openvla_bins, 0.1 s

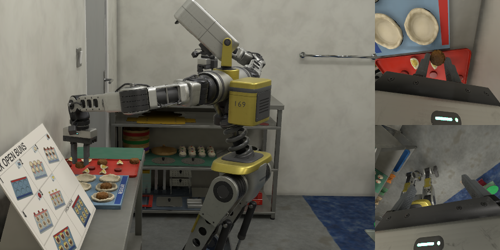R 90 -191 2280, -3 98 21, 52 -16 84, 110. L -383 129 1752, -3 98 21, -95 -10 30, 35. Camera 1429, 3 -98 -21

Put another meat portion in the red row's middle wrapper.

128 128 128 128 128 128 255 132 132 111 128 128 128 71
